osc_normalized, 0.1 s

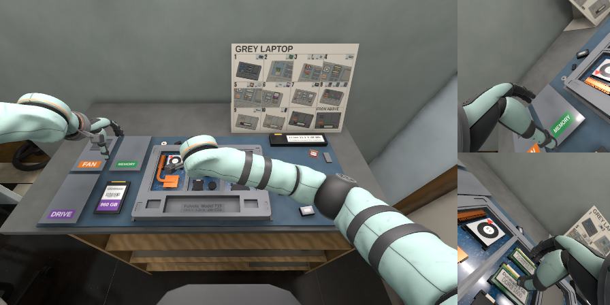R 501 69 59, 13 0 -99, 99 0 13, 37, tips 14 13 105, 20 63 106, 5 63 105. L 515 333 112, -1 0 -100, -100 2 1, 76, tips 13 5 105, 20 -84 105, 5 -84 105. Base. Head 0 43. Camera 142 2 526, 64 0 -77, 0 -100 0

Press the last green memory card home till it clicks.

[-0.004, 0.000, 0.007, 0.000, 0.000, 0.000, 0.11, -0.004, 0.010, -0.001, 0.000, 0.000, 0.000, 0.000, 0.000, 0.000, -0.006, 0.000, 0.003, 0.000, 0.000, 0.000, -0.89, 0.000, 0.000, 0.000, 0.000, 0.000, 0.000, 0.000, 0.000, 0.000, 0.000, 0.000, 0.000, 0.000, 0.000]
